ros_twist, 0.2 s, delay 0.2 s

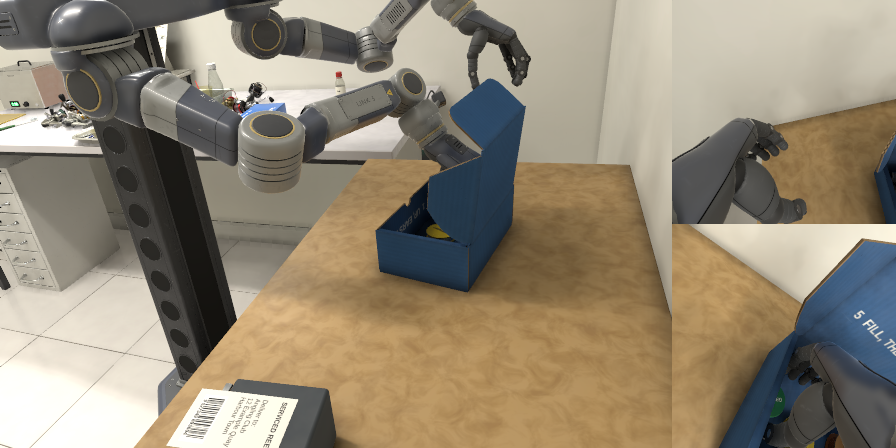R 570 81 804, 0 0 -100, 99 -10 0, 65, tips 15 7 124, 21 87 125, 4 86 126, -13 86 122, -27 89 109. L 583 263 987, 11 -29 -95, -93 -37 1, 64, tips 14 -7 124, 21 -86 125, 4 -87 126, -12 -87 122, -27 -89 109. Base. Camera 788 -777 1246, -45 77 -46, 89 45 -12

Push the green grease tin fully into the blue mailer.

right_twist: {linear: {x: -0.005, y: -0.001, z: -0.033}, angular: {x: 0.00, y: 0.00, z: 0.00}}
right_gripper: {position: 0.064}
right_thumb: {thumb_x: 0.000, thumb_y: 0.000, thumb_z: 0.000}
right_index: {index_x: 0.000, index_y: 0.000, index_z: 0.000}
right_middle: {middle_x: 0.000, middle_y: 0.000, middle_z: 0.000}
right_ring: {ring_x: 0.000, ring_y: 0.000, ring_z: 0.000}
right_little: {little_x: 0.000, little_y: 0.000, little_z: 0.000}
left_twist: {linear: {x: 0.000, y: 0.000, z: 0.000}, angular: {x: 0.00, y: 0.00, z: 0.00}}
left_gripper: {position: 0.065}
left_thumb: {thumb_x: 0.000, thumb_y: 0.000, thumb_z: 0.000}
left_index: {index_x: 0.000, index_y: 0.000, index_z: 0.000}
left_middle: {middle_x: 0.000, middle_y: 0.000, middle_z: 0.000}
left_ring: {ring_x: 0.000, ring_y: 0.000, ring_z: 0.000}
left_little: {little_x: 0.000, little_y: 0.000, little_z: 0.000}
cmd_vel: {linear: {x: 0.000, y: 0.000}, angular: {z: 0.00}}
